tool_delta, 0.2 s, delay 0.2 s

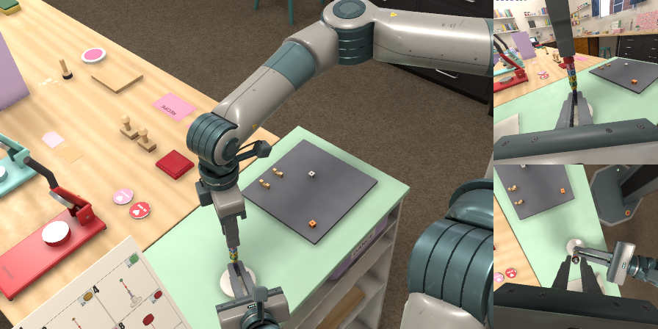R -104 854 630, 0 100 0, 31 0 -95, 23. L -104 966 623, -27 34 90, 96 1 28, 9. Base. Camera 1833, -6 72 69, 100 8 0

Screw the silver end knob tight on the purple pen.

R500499500500500515488 L499500500500500500491 B500500500
